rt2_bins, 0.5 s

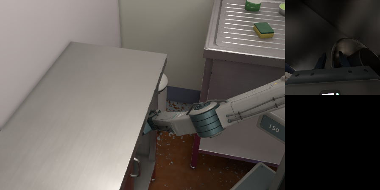R 440 -598 607, 65 -53 -55, -31 -84 44, 40. Camera 950 191 1679, -50 -57 -66, -75 66 -1

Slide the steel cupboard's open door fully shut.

0 105 151 146 133 126 124 162
